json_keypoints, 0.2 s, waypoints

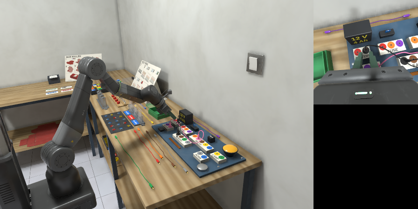R 735 55 876, 60 -14 -79, -23 -97 0, 20. Base. Camera 52 -1012 1483, 44 81 -38, 87 -49 -6
{"arm": {"points": [663.8, 71.3, 971.1, 739.9, 74.2, 876.2, 730.9, 35.6, 876.1]}, "base": [0.0, 0.0, 0.000]}

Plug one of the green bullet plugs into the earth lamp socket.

{"arm": {"points": [631.2, 81.4, 1021.9, 700.6, 83.6, 922.1, 690.5, 45.3, 922.1]}, "base": [0.0, 0.1, 0.000]}
